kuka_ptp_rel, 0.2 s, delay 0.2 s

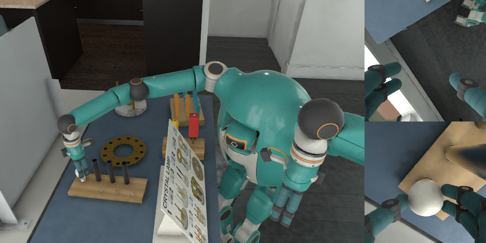R joints 90 49 -73 38 91 -84 -82, 642 -366 74, 0 -1 -100, 1 100 -1, 38, tips 0 -28 145, 12 27 146, -12 27 146. L joints 127 92 -76 97 -63 115 -125, 399 356 413, 1 0 -100, -96 -28 -1, 60, tips 0 39 145, 12 -38 146, -12 -38 146. Torso joints 456. Base. Camera 829 515 933, -50 -62 -60, -79 62 2

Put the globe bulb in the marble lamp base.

R: PTP_REL {A1 0.67, A2 0.92, A3 0.31, A4 1.12, A5 -0.06, A6 -1.05, A7 0.43}
R: GRIP(22.5)
R: SET_index({index_x 0.0, index_y -1.4, index_z -0.2})
L: GRIP(60.4)
